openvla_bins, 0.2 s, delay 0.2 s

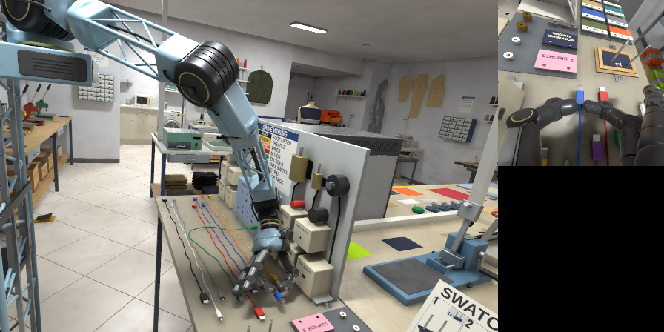R 78 354 796, 6 86 -50, -88 -19 -43, 7, tips 0 -17 159, 30 112 167, 0 13 161, -30 112 167. Base. Camera 565, 11 -96 -24

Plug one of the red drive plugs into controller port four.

128 127 128 128 128 128 0 128 128 128 128 124 131 128 128 128 128 124 131 128 128 128
